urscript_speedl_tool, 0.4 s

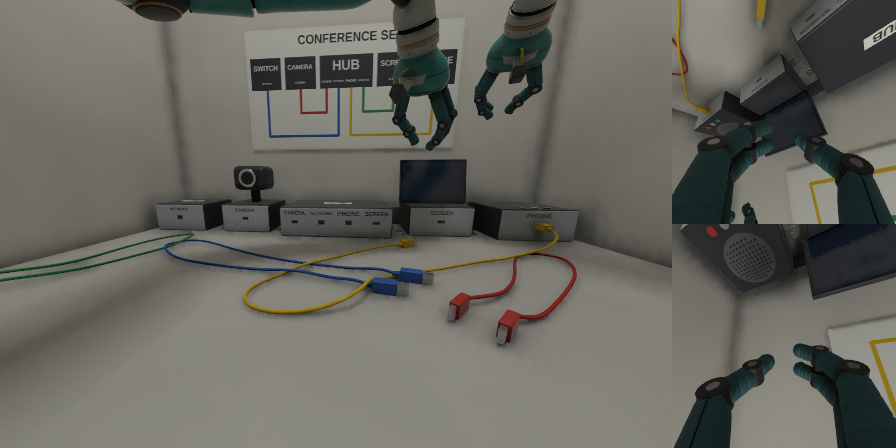R 357 -145 530, 33 62 71, -91 -1 42, 20, tips 0 -19 146, 12 18 147, -12 18 147. L 173 -73 468, 33 78 54, -71 -18 68, 21, tips 0 19 145, 12 -19 147, -12 -19 147. Base. Head 16 12. Camera 985, 0 21 98, 100 0 0

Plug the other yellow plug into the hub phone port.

speedl(in_tool([0.000, 0.000, 0.000, 0.00, 0.00, 0.00]), a=5) # right
rq_move(215) # right
set_thumb([0.000, 0.000, 0.000]) # right
set_index([0.000, 0.000, 0.000]) # right
set_middle([0.000, 0.000, 0.000]) # right
speedl(in_tool([0.195, -0.070, 0.088, -0.11, 0.60, 0.38]), a=5) # left
rq_move(214) # left
set_thumb([0.000, 0.000, 0.000]) # left
set_index([0.000, 0.000, 0.000]) # left
set_middle([0.000, 0.000, 0.000]) # left
set_base([0.000, 0.000, 0.000])
set_head([0.00, 0.00])
